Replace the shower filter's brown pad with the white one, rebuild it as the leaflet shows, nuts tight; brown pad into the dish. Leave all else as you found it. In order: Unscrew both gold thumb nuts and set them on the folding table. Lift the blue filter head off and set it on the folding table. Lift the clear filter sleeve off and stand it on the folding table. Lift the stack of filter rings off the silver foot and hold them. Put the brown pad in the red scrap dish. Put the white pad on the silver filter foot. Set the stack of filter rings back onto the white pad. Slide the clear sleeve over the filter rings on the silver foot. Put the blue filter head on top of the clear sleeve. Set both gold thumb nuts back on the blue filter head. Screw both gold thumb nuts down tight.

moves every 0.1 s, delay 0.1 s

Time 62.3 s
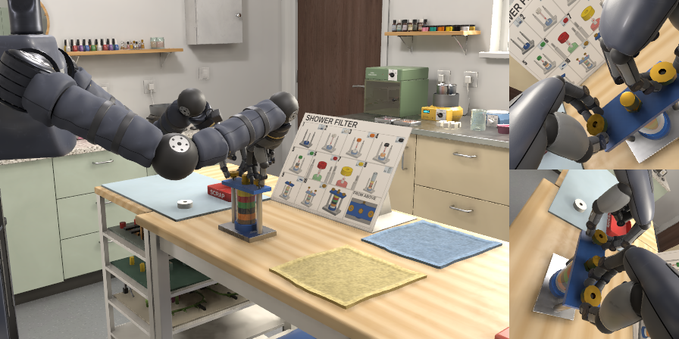C513 R502589607500600500458500591020t516529624i524563625m506565625r490541557l479541552e459558535 L485589629500600499414500449021t516470624i524435624m505434624r490458556l478459551e420576676

L501499502
hold
Ri499494498r500502499
R500496501 L501496501
R500489501 L501489502
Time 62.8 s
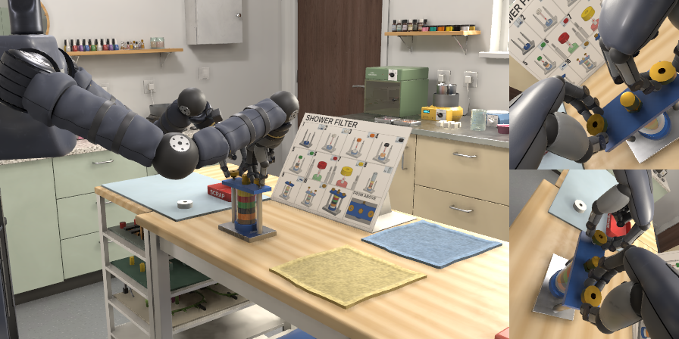C513 R502589607500600500457500590020t515529624i524563624m506566625r490542556l478542551e460558535 L485589629500600500414500449021t516470624i524435625m505434625r490457556l478458551e420576676

R501484499500501500500 L500484503500502500500
R502486496500503500500t499517495i499495499 L499486506500504501500
R504493488500507500500t499512497i499497500m499491497 L498493511501509501500t500486496i499505499m501507498
R507501479500512500500 L498500517500514500500t500487496
R510507472500515500500 L497505522500517500500
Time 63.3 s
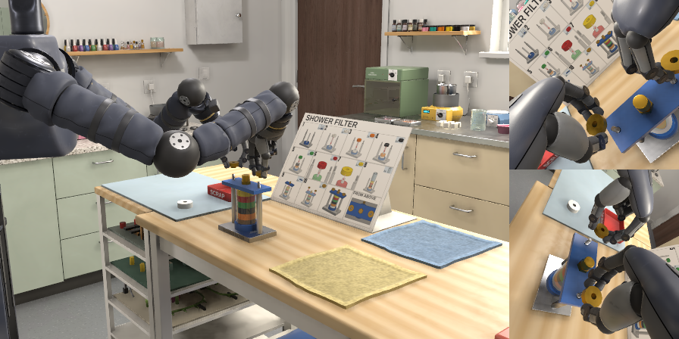C513 R503583604500600500464500593021t513528624i524563625m506566625r490543556l478542551e460556533 L485583633500600500410500457021t515470624i524434625m506433625r490457556l478458551e421573678

R511510470500517500500 L496507525500518500500
R511512469500518500500 L496508525500519500500
R510516470500518500500 L496508525500519500500
R509522474500515500500 L496509525500518500500t501485495i499507498m499509496
R507529481499511500500 L497513524499518500500t501483494i499508498m499510496
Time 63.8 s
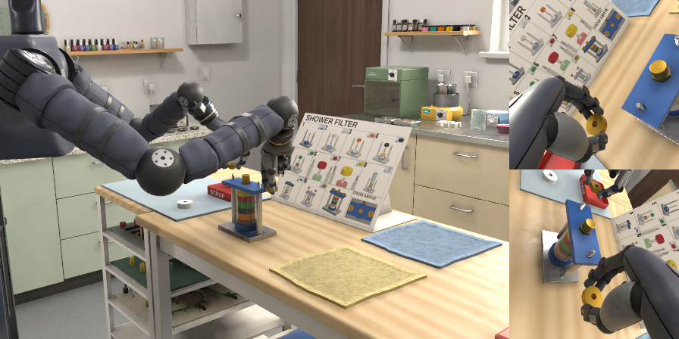C513 R509590588500600500495500600021t513528624i523563625m506566625r490543556l478542551e455562519 L483588646500600500401500490021t515470624i524434625m507433625r490457556l478458551e409573695

R504534488499507500500 L497521522499516500500t501481494i498509498m499511496
R502536494500504500500 L498529518500512500500
R500537498 L498534511500508500500
R500537500 L499536504m500511496
R500535500t501513496 L499537501t502483495i499507498m500510497
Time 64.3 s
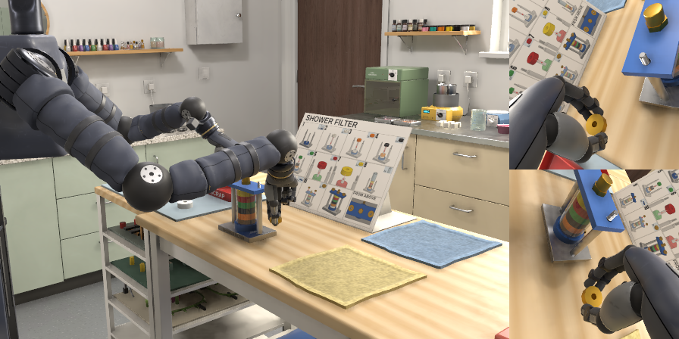C513 R511609584499600500505500600021t513528624i523563625m506566625r490543556l478542551e449568515 L482601655499600500401499512021t514469624i523434625m506433625r490457556l478458551e397572705

R500532500 L499537500500501500500t501487496i500505498m500508497e489508497
R499527500 L500535500t501486496e491507497
R499520500m500490496 L500531500500500499500e493507496
R499513500t500507498i500498499m500495498 L499526499t501487496i499505499
Rt500501500i500499500m500499500 L499519500
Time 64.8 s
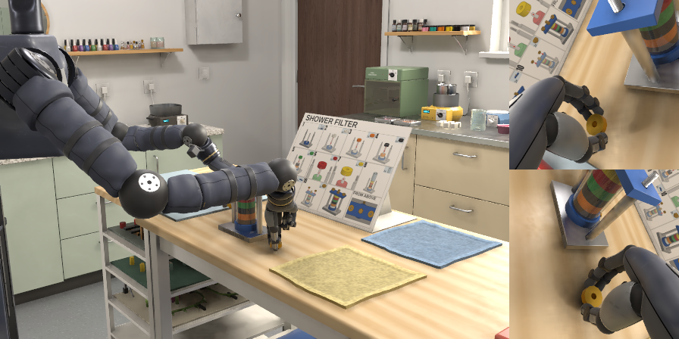C513 R511623583499600500504500600021t513529624i523563625m506566625r490543556l478542551e446573518 L482620655500600500401500513021t515470624i524434625m506433625r490457556l478458551e391577703

R500501500t500499500i500501500m500501500 L499513500t500493498i499503499m500504498
Rt500498500i500503500m500503500 Lt500499500i500501500m500501500
R500494500t500497500i500504500m500504500 L500501500t500501500i500499500m500499500
R500484500t500495500i500507500m500505500r500499502l500499501 Lt500502500i500497500m500497500
R500471500t501496500i500506500m500503500r500498504 L500495500t500503500i500496500m500496500
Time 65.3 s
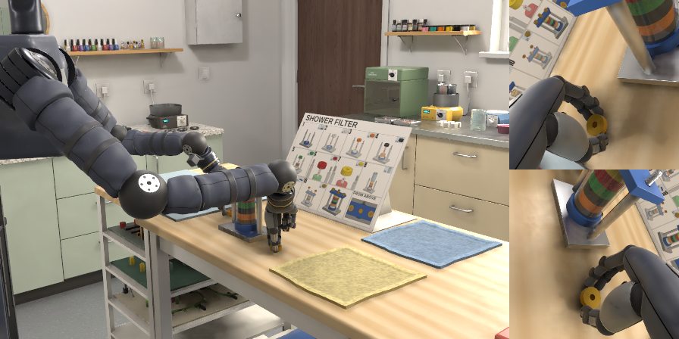C513 R511623583500600500504500600028t513525624i524566625m506570625r490543556l478542551e446573518 L482624655500600500401500513025t515472624i524433625m506432625r490457556l478458551e390578702

R500457500r500497505l500498505 L500486500t500503500
R500449500r500499506l500499504 L500474500t500504500i500499500m500499500r500502502l500501502
R500446500t501500501 L500462500t500504500i500499500r500501504l500501503
R500451500r500500504l501500502 L500454500r500502507l501502506
R500461499r500500502 L500450500m501500500l501501503
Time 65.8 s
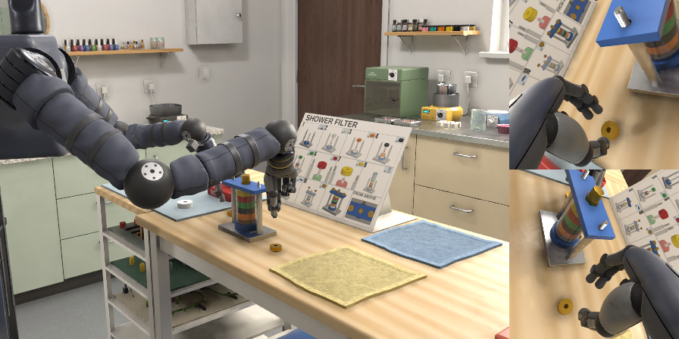C513 R511598584500600500504500600035t514522624i524572625m506572625r490541563l478540556e450567515 L482612655500600500401500513033t514477624i524429625m506429625r490458558l478459553e392576704

R500476500r500500502l501500502 L496451499500499501500t501501500r500500503l501502503
R500489500l500500502 L487454498500496501500r500500502l501501503
L475461496500492500500t500508500i500492500m500492500r500500502
L463472494500487500500t500516500i500483500m500483500r500500502
Rl500500501 L456481493500484501500r500500502l500500501
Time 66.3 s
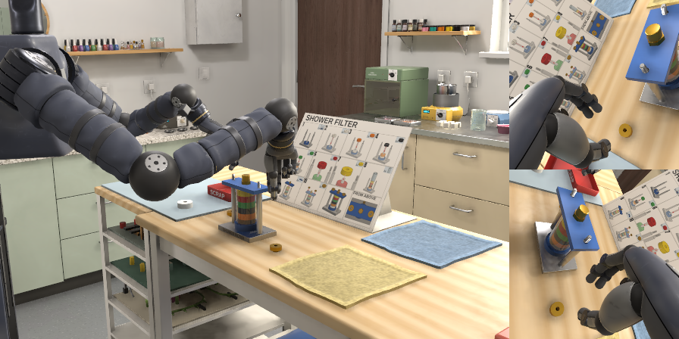C513 R511590583500600500504500600035t515522625i524572625m506572625r490541566l478539559e452563514 L474588653501600500400501505042t515482624i524424625m507424625r490459564l479461559e396570707

L454485492500483501500e495503500
L460487493500485500500r500501501
L470492495500489501500
L481496497500493501500
L491498498
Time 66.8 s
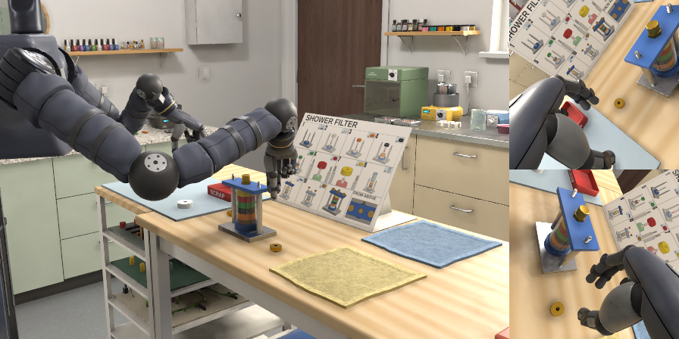C513 R511590583500600500504500600035t515522625i524572625m506572625r490541566l478539560e452563514 L454581650501600500402500479067t515494624i524412625m507412625r490460566l479461559e394572707

hold
hold
hold
Rt500499500i500502501m501499500
Rt500493501i499509502m500493497
Rt500481501i496521501m499478480
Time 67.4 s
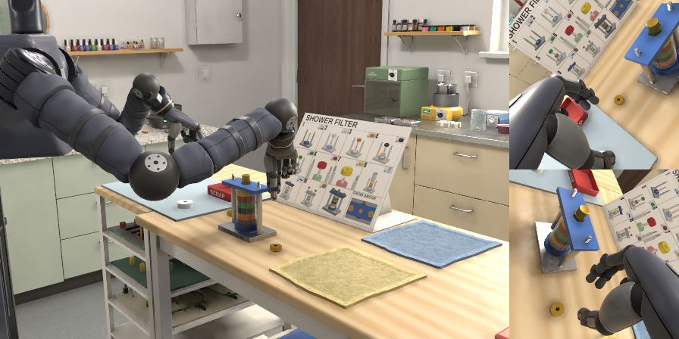C513 R511590583500600500504500600036t515522625i524573626m506572625r490541566l478539560e452563514 L453581650500600500402500478067t515494624i524412625m507412625r490460566l479461559e394572706

Rt500472499i493528498m499473460
Rt501474497i494524496m501481459
Ri495513497m501495472
Rm501500488
Rt500497500m500500495
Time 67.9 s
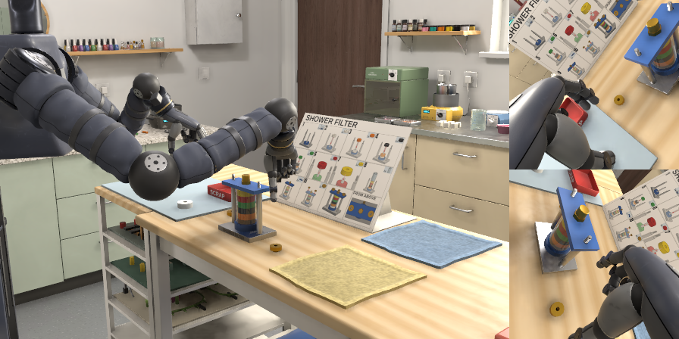C513 R511590583500600500504500600070t515490623i516606624m506544577r490541566l478539560e452563514 L453581650500600500402500478067t515494624i524412625m507412625r490460566l479461559e394572706

hold
Rt499503501i500498501
R500493500500501500500t500516502i500490502
R500483500t500516501i500489501
R497476505t500513500i500487500
R493474513500502500500t500510500i500489500
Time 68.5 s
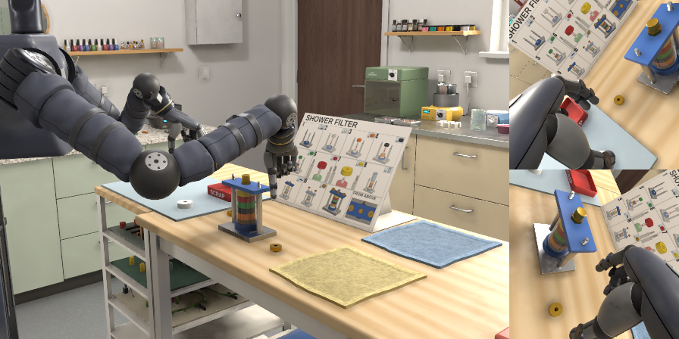C513 R511587583500600500505500600054t515501625i515596626m506543574r490541566l478539560e453562514 L453581650500600500402500478067t515494624i524412625m507412625r490460566l479461559e394572706

R488479523500503500500t500514500i500487500
R484485531500504500500t500514500i500487500
R481492538500505500500t500511500i500488500e504501514
R479496542500506500500t500501500i500497500
R479498542500506500500t500497500i500499500 L500500500
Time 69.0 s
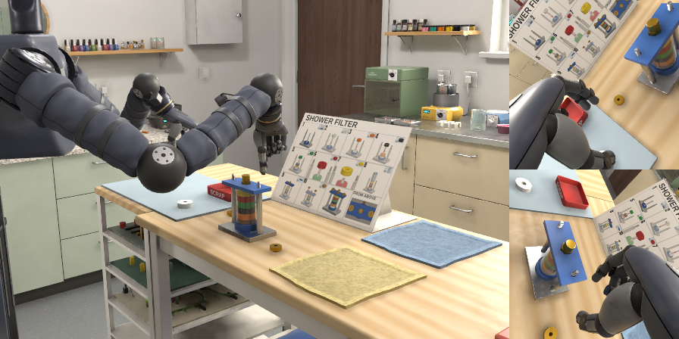C513 R504577597500600500511500599026t515519625i515577625m506543574r490541566l478539560e456560519 L453581650500600500402500478067t515494624i524412625m507412625r490460566l479461559e394572706

R479499540500505500500t500499500i500498500
R482503534500505500500t501509498i501489498m500500498r500500499l501500499
R486506528500504500500t500504500i500497500m500501500r500499500l501500500
R491512517t500508499i500493499m500500499r500500499l500500499
R496517507501501500500t499498501i499503501m500500501r500500501l500499500
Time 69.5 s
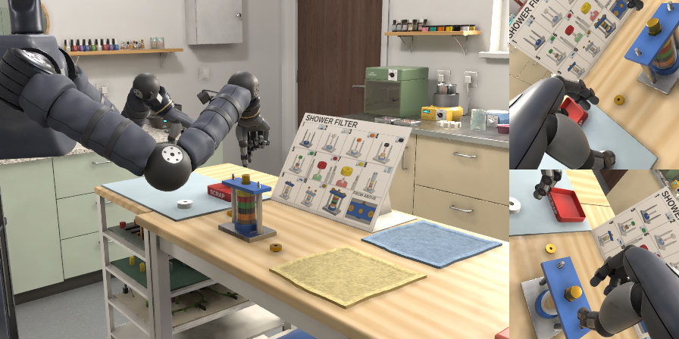C513 R494578616500600499521501598018t516523624i516569624m506543573r490540565l479539559e456563530 L453581650500600500402500478067t515494624i524412625m507412625r490460566l479461559e394572706

R499515501
Rl500500501
R500501500
hold
hold
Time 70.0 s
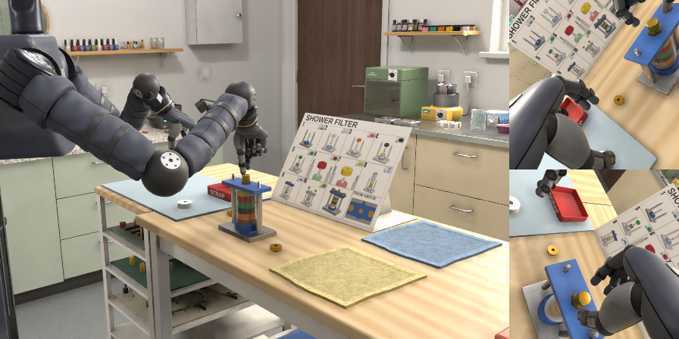C513 R493583618500600500522500598021t515522625i515572625m506543574r490540566l479539560e455565530 L453581650500600500402500478067t515494624i524412625m507412625r490460566l479461559e394572706

R500503500
R501508501
R501513501
R500516501t500504500i500498500
R500512500499500499500t500507500i500495500
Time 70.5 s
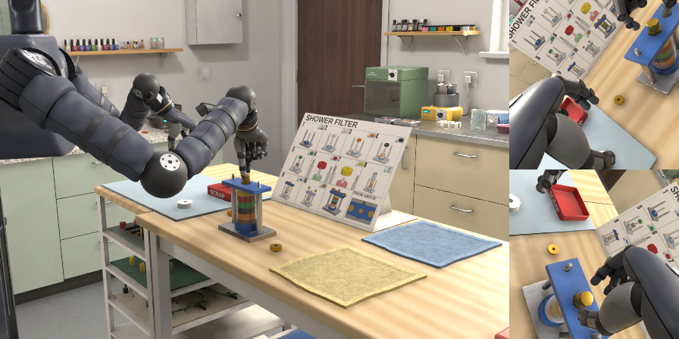C513 R494586618500600500521500598021t515521625i515572625m506543574r490540566l478539560e454567531 L453581650500600500402500478067t515494624i524412625m507412625r490460566l479461559e394572706

R500505499i500495500
Rt500506500i500495500
Rt500505500i500495500
Rt500505500i500495500
R500500501t500499500i500495500
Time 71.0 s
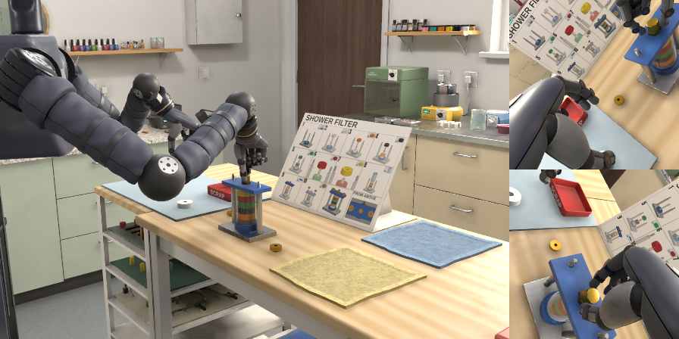C513 R494589618500600499521500598010t515529625i515566626m506543574r490540566l478539560e453568530 L453581650500600500402500478067t515494624i524412625m507412625r490460566l479461559e394572706

Ri500494500
Rt501508498i501494498r500500499
Rt501517495i502488495m500500497r500500497l501500497
Rt502524492i503482492
R500493499t502522493m500500497r500500497
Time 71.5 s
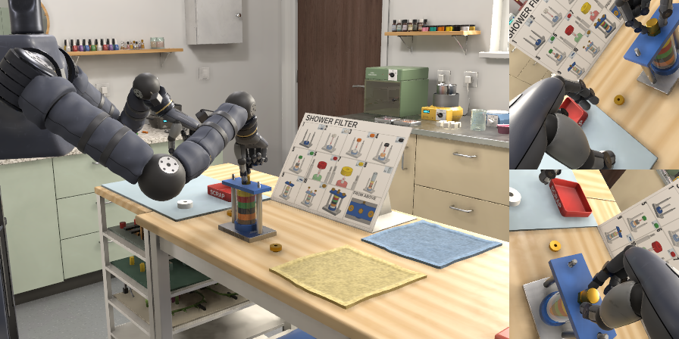C513 R494589618500600499521500598007t515531625i515562625m506544573r490540565l479539559e453568531 L453581650500600500402500478067t515494624i524412625m507412625r490460566l479461559e394572706

R500484500m500500497r500500497l501500497
R500474500t502520493m500500497r500500497
R500469500m500500497r500500497
R506473498500501500500m500500497r500500497l500500498 L505499495
R514483494500503500500 L513499489
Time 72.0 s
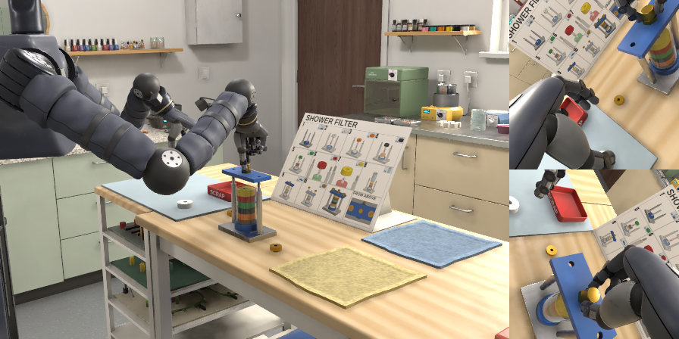C513 R494580618500600500521500598006t515532624i515562625m506544568r490540561l479539555e456564531 L453581650500600500402500478067t515494624i524412625m507412625r490460566l479461559e394572706

R524494489500506501500m500500497r500501497l500501498 L525499481
R532501485500508501500 L535499474
R536503483500509500500m500500497l500501499 L540498469
R536503483500509499500 L541497468
R535502484500509499500m500501498r499501499l500501499 L541497468500500500500
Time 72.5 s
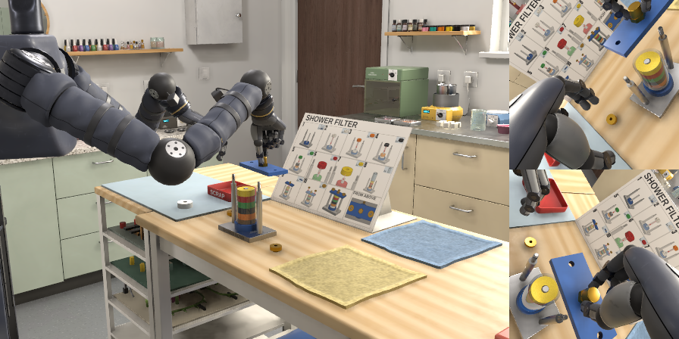C513 R507577612499600499532501595006t515532624i515562625m506544564r490541557l479540552e458559531 L467581639500600500402500478067t515494624i524412625m507412625r490460566l479461559e409573694

R534502484500509500500 L541497468
R535503485500509499500 L540498469e529488470
R535505485500509499500r500502499 L539500470e527485474
R532512486500508499500 L530510476e518486486
R526520488500507500500 L519522485e506495494
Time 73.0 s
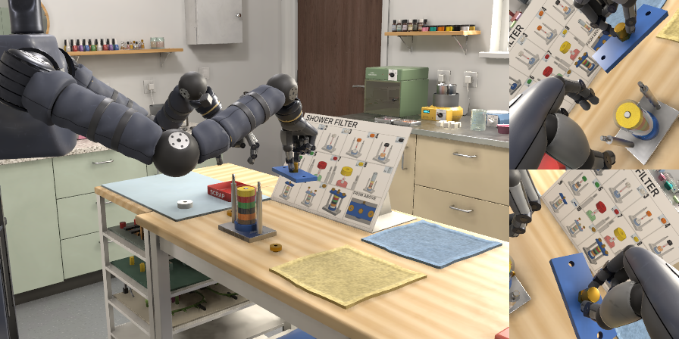C513 R526579604500600500547501588006t515532624i515562625m506545563r490542556l478541551e461555532 L489580623499600500402499478067t515494624i524412625m507412625r490460566l479461559e426568678

R517529492500505500500 L509528494
R508535496 L502527499
R502538499500501499500 L499518500
R500538500
R500539500 L499501500
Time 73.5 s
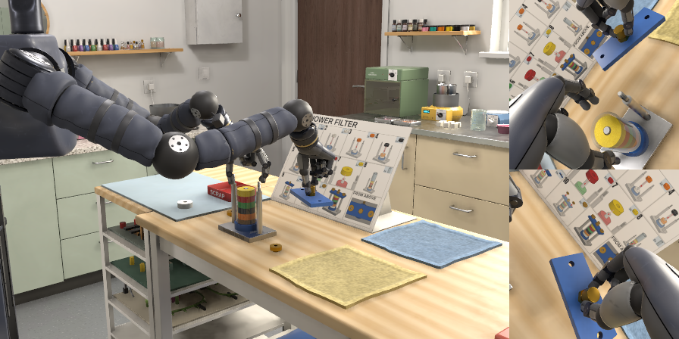C513 R534595600499600500554500584006t515532624i515562625m506545562r490543556l478541551e459558534 L494591618499600500402499478067t515494624i524412625m507412625r490460566l479461559e426569676

R500539499
R499536500
R499533501
R500526500
R499519500t502518494i503483494
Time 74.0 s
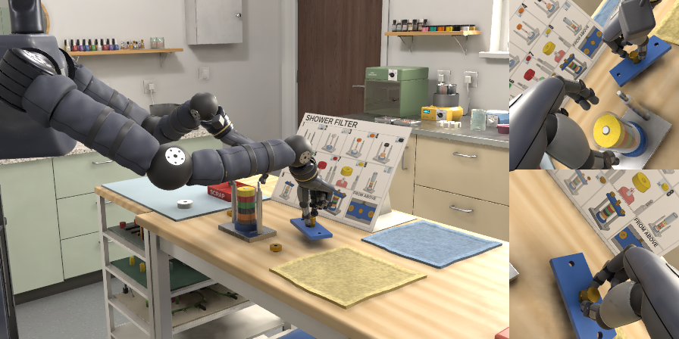C513 R534615600500600500554500584006t515532624i515562625m506545562r490543556l478541551e456564538 L494592618500600500402500478067t515494624i524412625m507412625r490460566l479461559e425569676

R499510500t501508498i501492498
R500503500t500499500i500501500
Rt500498500i500502500
R500499500t500497500i500503500
Rt500497500i500503500
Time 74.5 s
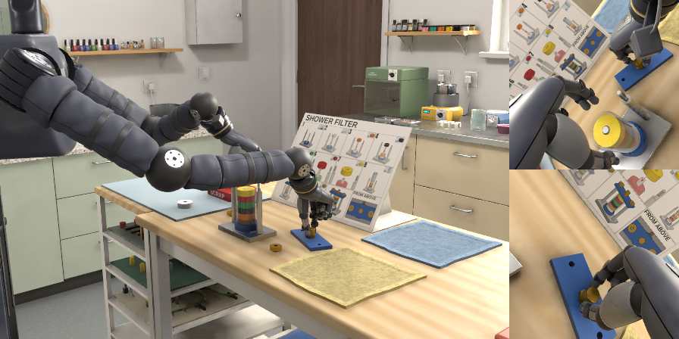C513 R534621600500600500554500584009t515530625i515564625m506545562r490543556l478541551e455565540 L494592618500600500402500478067t515494624i524412625m507412625r490460566l479461559e425569676

Rt500490500i500509500m500500502r500499502l500499502
R500493499t500492500i500507500m500498507r500498506l500498505
R499481500m500499509r500499504l500499504
R498466499500499500500m500499507r500497504
R495454497500497501500m500500505r500498504l500500502
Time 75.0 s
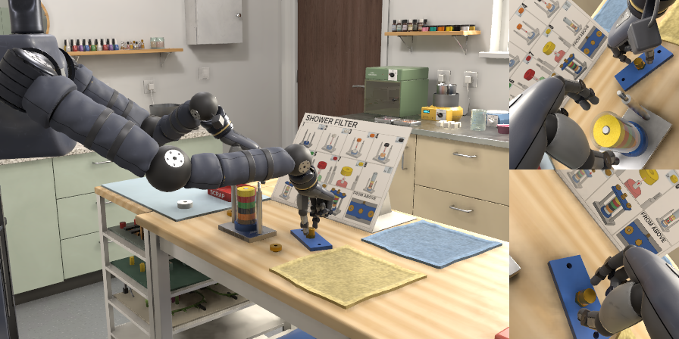C513 R534617600500600500554500584022t515521625i515572625m506543569r490541560l478540555e455565538 L494592618500600500402500478067t515494624i524412625m507412625r490460566l479461559e425569676

R488452491501493502500e506489478
R479459485501487503500
R474469480501483504500r500500502l501500502
R472477479502481504500r500501502
R471482480502481505500
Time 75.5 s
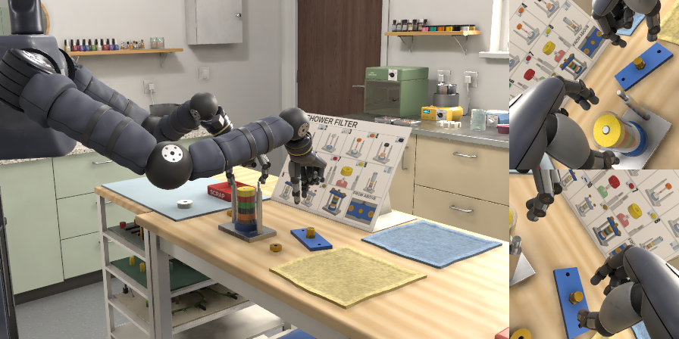C513 R526595595497600501539500592022t515521625i515573625m506543574r490539565l478540557e457561527 L494592618500600500402500478067t515494624i524412625m507412625r490460566l479461559e425569676

R471483480501481505500l500500501
R471483480501481505500l500499501
R471483479501481505500
R475485482500483505500
R480488486500486504500
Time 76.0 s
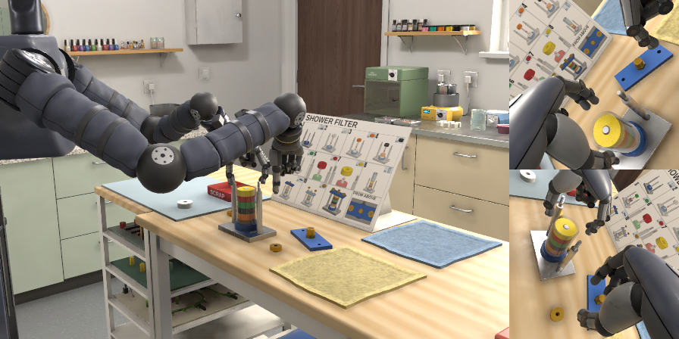C513 R511586584490599501506500600022t515520625i515573625m506543574r490540566l479539560e455560517 L494592618500600500402500478067t515494624i524412625m507412625r490460566l479461559e425569676

R488493492500491503500
R495497497
hold
hold
hold
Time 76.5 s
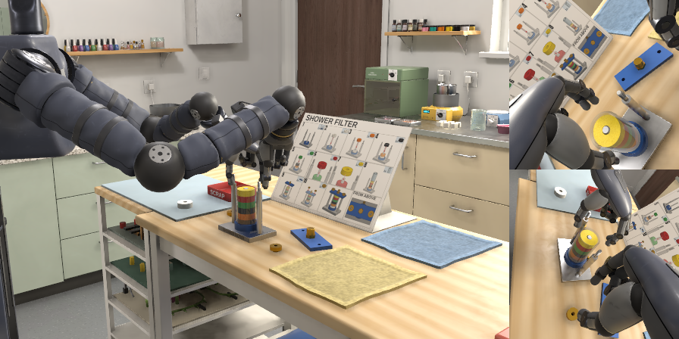C513 R505582580486599499492500600022t515520625i515573625m506543574r490540566l478539560e455559515 L494592618500600500402500478067t515494624i524412625m507412625r490460566l479461559e425569676

Rt500498500i500503501m500500502
Rt500490501i501512502m499501515
Rt500479501i504523501m498518538
Rt501472499i506524499m499550547
Rt501477497i506520497m501559533
Ri505511497m502541511
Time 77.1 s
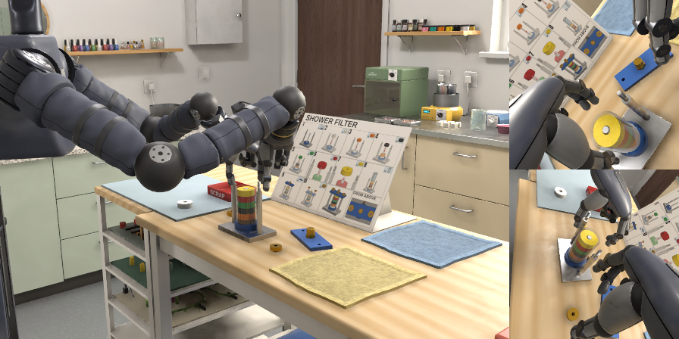C513 R505582580486599499492500600076t515496625i520598626m505574621r490540566l478539560e455559515 L494592618500600500402500478067t515494624i524412625m507412625r490460566l479461559e425569676

Rm501520501
Rm500507500
Rm500504500
hold
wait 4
L500506499
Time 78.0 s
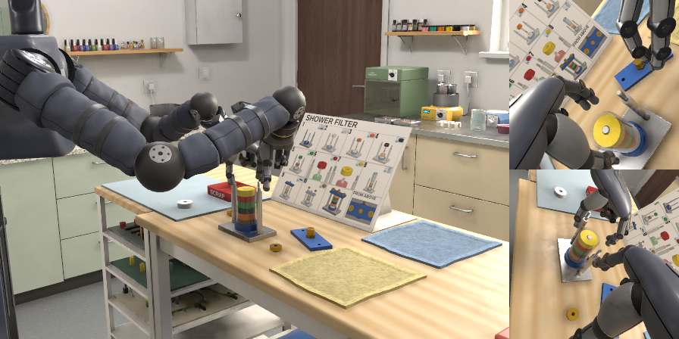C513 R505582580486599499492500600096t516488623i523602625m506606625r490540566l478539560e455559515 L494592618500600500402500478067t515494624i524412625m507412625r490460566l479461559e425569676

L499512499
L499517499
L500517500t500494500i500506500m500504500
L500511500t500493500m500505500
Li500506500m500505500
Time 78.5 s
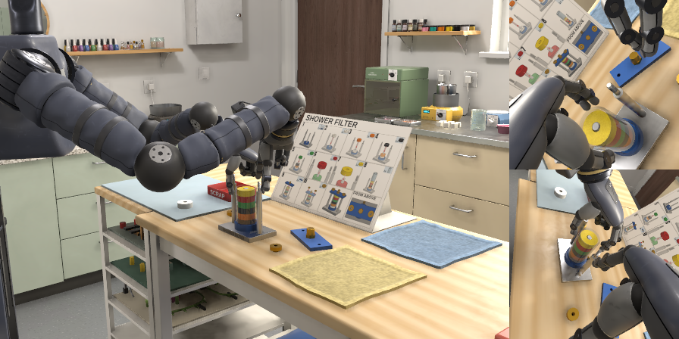C513 R505582580486599499492500600096t516488623i523602626m506606625r490540566l478539560e455559515 L494599618499600500402499478062t515491624i524415625m507414625r490460566l479461559e423572675

Lt500495500i500506500m500505500
Lt500496500m500505500
Lt500501500i500505500m500505500
Li499500500m500505500
Lt500494500i499502500m500501500
